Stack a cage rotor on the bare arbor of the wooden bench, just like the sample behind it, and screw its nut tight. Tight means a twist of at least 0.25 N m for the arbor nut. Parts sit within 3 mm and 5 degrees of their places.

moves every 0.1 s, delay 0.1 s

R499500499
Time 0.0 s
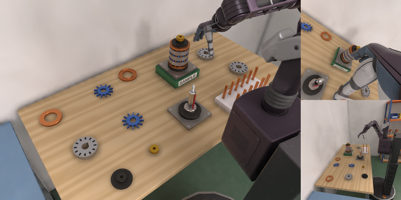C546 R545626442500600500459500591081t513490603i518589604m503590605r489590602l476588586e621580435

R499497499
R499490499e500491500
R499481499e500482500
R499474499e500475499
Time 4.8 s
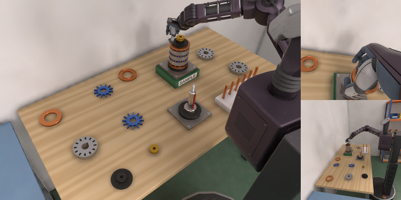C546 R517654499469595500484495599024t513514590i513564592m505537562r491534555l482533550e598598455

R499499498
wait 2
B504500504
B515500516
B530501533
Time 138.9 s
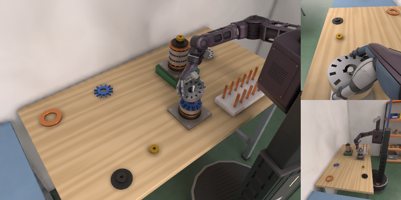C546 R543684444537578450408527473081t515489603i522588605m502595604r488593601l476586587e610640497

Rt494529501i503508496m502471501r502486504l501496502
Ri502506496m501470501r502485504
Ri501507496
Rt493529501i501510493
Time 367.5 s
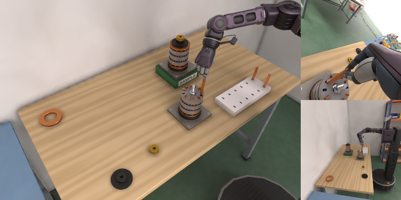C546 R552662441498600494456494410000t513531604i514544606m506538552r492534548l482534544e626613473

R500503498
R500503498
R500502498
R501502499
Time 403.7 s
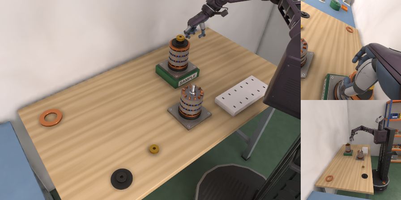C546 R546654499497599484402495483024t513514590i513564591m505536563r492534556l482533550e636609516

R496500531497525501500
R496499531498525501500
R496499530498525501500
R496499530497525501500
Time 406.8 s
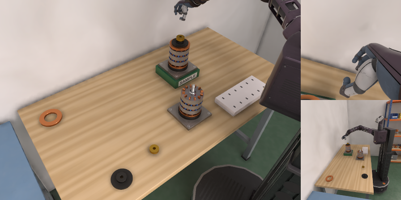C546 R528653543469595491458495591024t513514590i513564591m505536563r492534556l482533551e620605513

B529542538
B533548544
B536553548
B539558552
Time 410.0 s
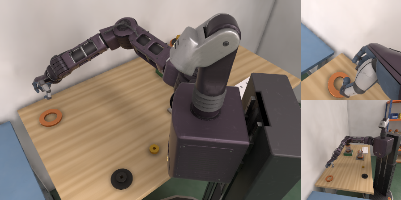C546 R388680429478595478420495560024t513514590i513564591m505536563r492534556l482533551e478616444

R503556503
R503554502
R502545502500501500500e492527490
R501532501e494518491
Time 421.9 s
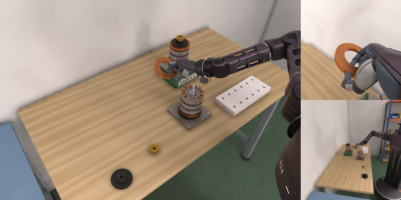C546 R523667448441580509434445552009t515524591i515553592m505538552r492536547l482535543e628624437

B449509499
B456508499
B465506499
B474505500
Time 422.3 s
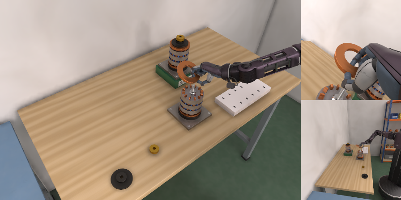C546 R545667442441580510434445552009t515524591i515553592m505538552r492536547l482535543e649624430

B483503500
hold
hold
hold
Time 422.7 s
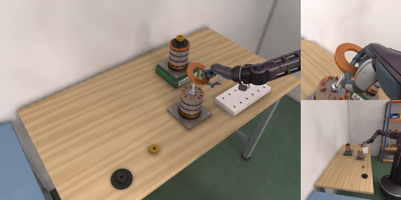C546 R552667439441580510435445552009t515524591i515553592m505538552r492536547l482535543e657624428

hold
R502497498
hold
hold
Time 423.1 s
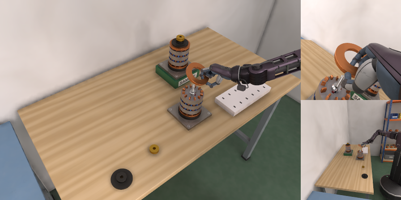C546 R551667440441580509434445552009t515524591i515553592m505538552r492536547l482535543e657624428

hold
R499508499
R499518499501501499500
R499527499
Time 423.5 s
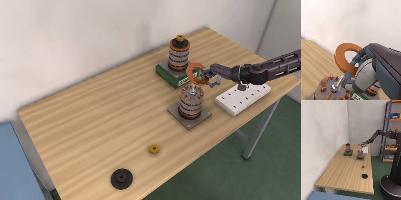C546 R552668440441580510434445552009t515524591i515553592m505538552r492536547l482535543e656624428

R499529499
R499525499
R500518499
R500509498
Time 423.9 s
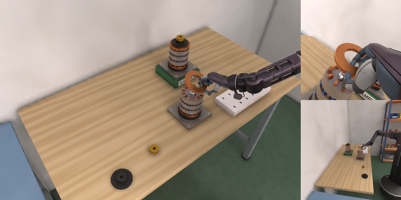C546 R551679440442581511434446552009t515524591i515553592m505538552r492536547l482535543e652626429

hold
hold
hold
R501500499
R501502499
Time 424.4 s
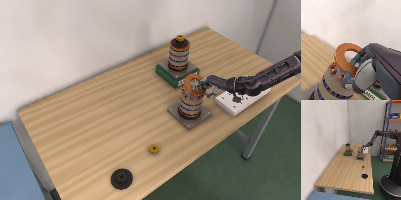C546 R551682440442581510434446552009t515524591i515553592m505538552r492536547l482535543e650626430

R501503499e495496502
R500504499501501500500
R500505499
R500504499
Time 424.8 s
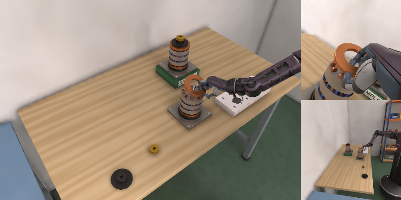C546 R551683440442581511434446552009t515524591i515553592m505538552r492536547l482535543e649625430

R500503499
R501503499
R500503499
R500503499
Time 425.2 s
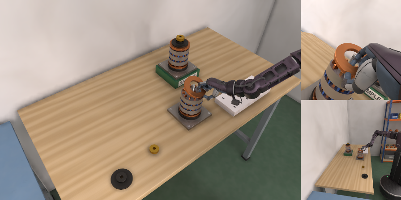C546 R551685440442581511435446553009t515524591i515553592m505538552r492536547l482535543e647625430

R500502499
R501502499
R501502498
R500502498
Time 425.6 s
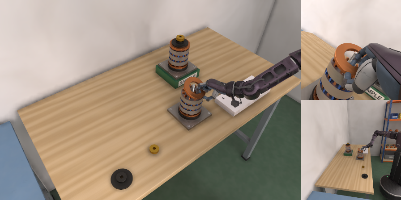C546 R551687440442581511435446553009t515524591i515553592m505538552r492536547l482535543e646625431

R500502499
R500498499
hold
R499498500
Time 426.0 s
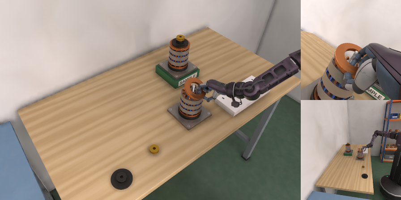C546 R552687440442581511435446553009t515524591i515553592m505538552r492536547l482535543e646626431

hold
hold
hold
R499499499t501518491i504481485
Rt500513494i503485489r500500499
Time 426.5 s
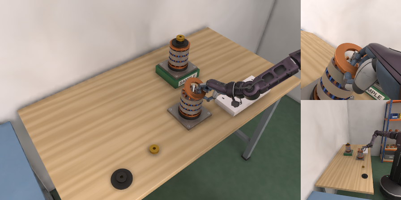C546 R551687440442581511435446553009t515524591i515553592m505538552r492536547l482535543e646625431

R499499499t500509496i503488491
R499499499t500507497i501490493
Rt501505498i499492494
R499499500t501504499i498493496
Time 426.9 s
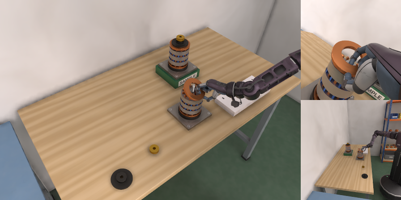C546 R551687440442581511435446553010t514523591i518552592m505538552r492536547l482535543e646626431

Rt500503499i499494497
Ri500495497
Rt500503499m500499501r500500501
R500501499t500502499
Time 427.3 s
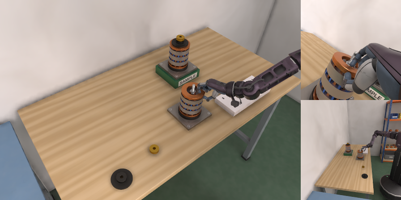C546 R551687440442581511435445552010t515523591i515553592m505538552r492536547l482535543e646625431

Rt500503499i501496499m500499502l500500501
Ri500499501r500499501
R500500498t500501500
R502498496t500499500i500500499m500500499r500500499l500500499
R505491494i500501500r500501499l500500499
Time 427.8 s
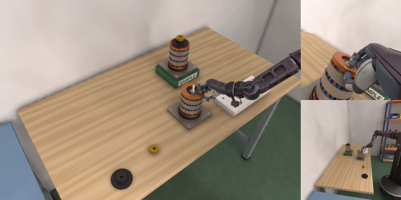C546 R551687440442580512435445552006t515524591i516550590m505537554r492535548l481535544e646625431

R509481491t500499500i500502500r500501500e519494497
R511474490499500498500t499501500i499503501m500500504r500499503l501498502e523492495
R510472491498501493500i499503502m500499506l501499505
R505474494497502488500i499503502m500499506r500498506l500500504
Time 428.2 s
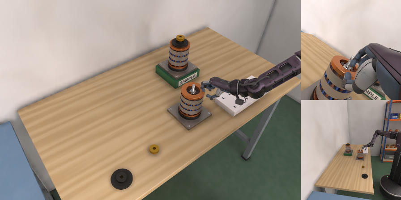C546 R554681438443581511434446553008t515524591i515551590m505537554r492536548l481534543e652624429

R501479496496502484500m500500505l500500502
R499483497496502483500l500500501
R499486497496502484500r500500502l501499503
R499490497497501488500l501499502
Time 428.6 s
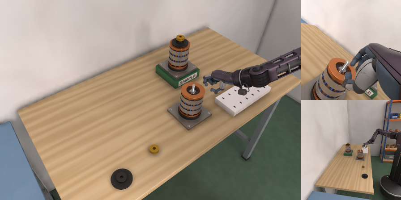C546 R556673436459591509427462557008t514525591i515554592m505536561r492534554l482533547e654619429

R500495497498500493500m500500501l500500501
Rl500500501
R500500499
hold
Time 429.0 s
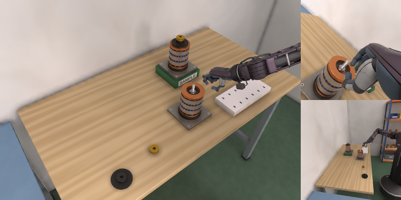C546 R557670436470595507424472558008t514525591i515554592m505536562r492534555l482533549e653617429

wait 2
Rt500499501i500502502
Rt501494507i499508509m499501510
Rt500482513i501520513m498511528
Rt500474512i502529510m499537540
Rt499474506i504525503m500549531
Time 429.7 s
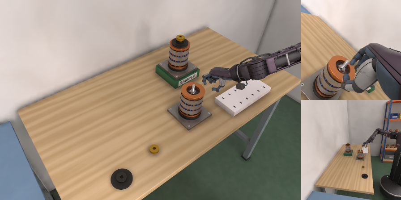C546 R557671436470595507424472558021t515518598i514564601m505537575r492534555l482533550e653617429

Rt498483500i505513499m502536515
Rt498491498i504504499m502522501
hold
hold
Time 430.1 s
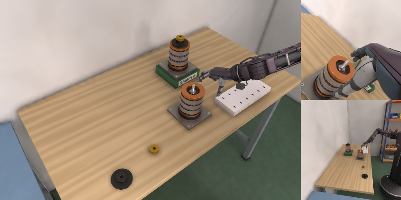C546 R557670436470595507424472558081t513492604i519589604m505584606r492534555l482533550e653617429

Rt500499500
hold
R497501496t500514501i500493501m500491500
R490504489500499499500t500516501i500488501m500487500
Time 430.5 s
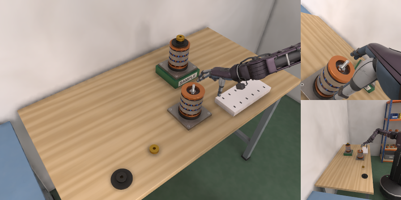C546 R557670436470595507424472558081t512490603i520589604m506589605r492534555l482533550e653617429

R480508479500498498500i500487500m500488500
R469513469500497497500t500502500i500498500m500498500
R462516461500496496500t500501500i500499500m500499500
R459518457500496495500t500501500i500497500m500496500
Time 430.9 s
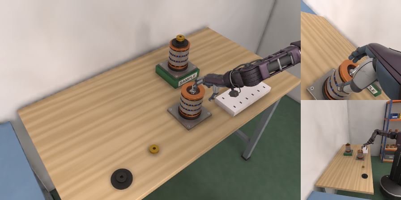C546 R548674427472596506422474556061t512504604i520578605m506578605r492534555l482533550e644620431

R458518456500495495500
R459518456500495495500
R459518456500496495500
R459518456500496495500
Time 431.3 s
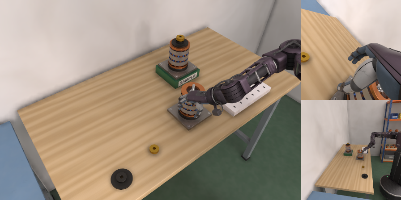C546 R533682410479598504417480551056t512505604i520573605m505573605r492534555l482533550e622628431

R459518456500496496500e443516480
R459517456500495496500
R459517456500495496500
R459518456500495495500
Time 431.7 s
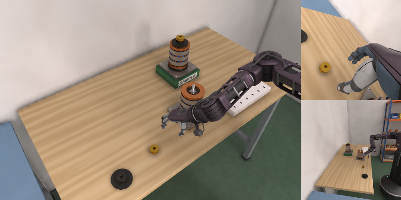C546 R517689393485599503413485546055t512505604i520573605m505573605r492534555l482533550e600635424

R459518456500496496500
R459517456500496496500
R460517456500496496500e458509457
R460518457500496496500e461507453
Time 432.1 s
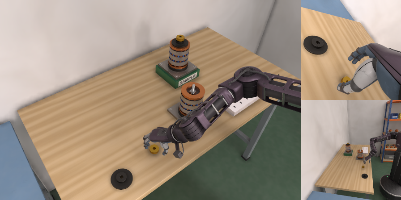C546 R501696376492600502409492541055t512505604i520573605m505573605r492534555l482533550e581641409

R462516459500496496500
R469513466500496497500
R479509476
R489505488500499500500
